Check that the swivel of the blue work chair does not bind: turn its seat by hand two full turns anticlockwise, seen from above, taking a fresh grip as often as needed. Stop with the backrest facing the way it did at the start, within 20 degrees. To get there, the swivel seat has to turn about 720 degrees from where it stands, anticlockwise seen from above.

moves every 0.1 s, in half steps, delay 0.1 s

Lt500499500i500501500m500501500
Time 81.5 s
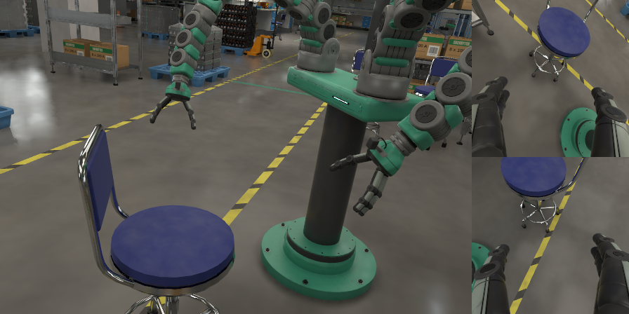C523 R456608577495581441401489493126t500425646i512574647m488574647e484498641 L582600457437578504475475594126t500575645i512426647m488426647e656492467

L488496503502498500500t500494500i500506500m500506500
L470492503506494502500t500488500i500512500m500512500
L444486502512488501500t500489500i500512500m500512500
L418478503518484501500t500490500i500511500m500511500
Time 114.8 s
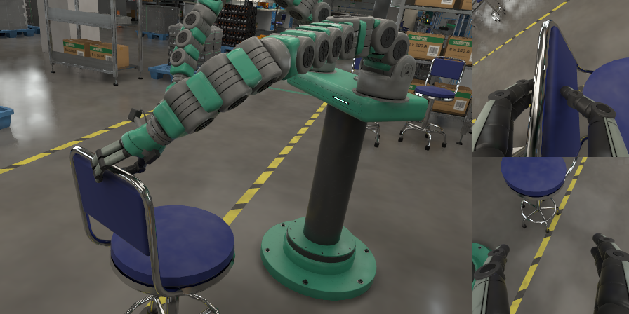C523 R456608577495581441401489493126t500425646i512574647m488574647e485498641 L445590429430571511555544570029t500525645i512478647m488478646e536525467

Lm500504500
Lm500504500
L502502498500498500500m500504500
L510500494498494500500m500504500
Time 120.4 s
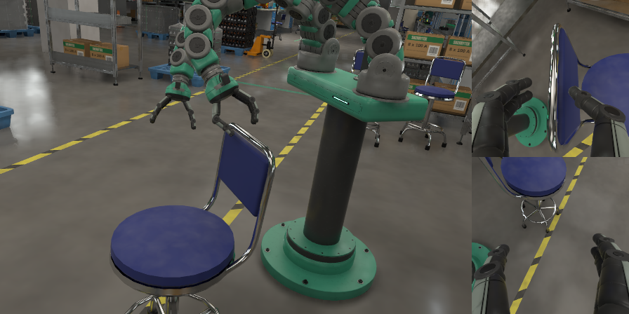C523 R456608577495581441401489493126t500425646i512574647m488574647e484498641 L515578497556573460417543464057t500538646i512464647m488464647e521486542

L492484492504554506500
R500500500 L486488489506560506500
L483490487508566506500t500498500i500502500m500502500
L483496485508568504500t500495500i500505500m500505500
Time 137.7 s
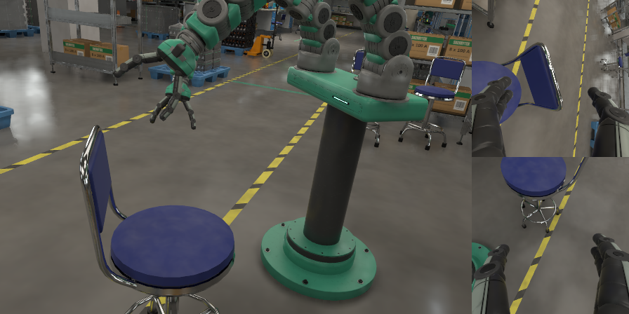C523 R456608577495581441401489493126t500425646i512574647m488574647e485498641 L456554462438570465422440517120t500569646i512432647m488432647e547467503

done
